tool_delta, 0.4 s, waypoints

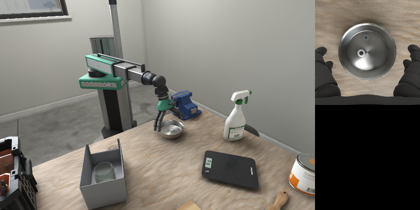R 45 583 889, 21 94 -26, -78 0 -62, 126, tips 18 -92 135, 18 91 136, -18 92 136, -18 -91 136. Camera 642, -2 46 89, 100 5 0

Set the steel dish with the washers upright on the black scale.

R495500514500500500500t500499499i500502498m500502499r500497498
